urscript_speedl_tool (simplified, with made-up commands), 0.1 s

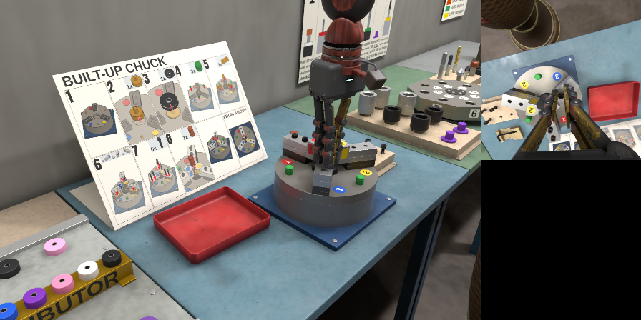R 169 355 694, 0 100 0, -84 0 -54, 12. Camera 507, 0 47 88, 100 -1 0

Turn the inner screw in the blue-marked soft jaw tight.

speedl(in_tool([-0.001, 0.015, 0.001, 0.00, 0.00, 2.16]), a=5)
rq_move(237)
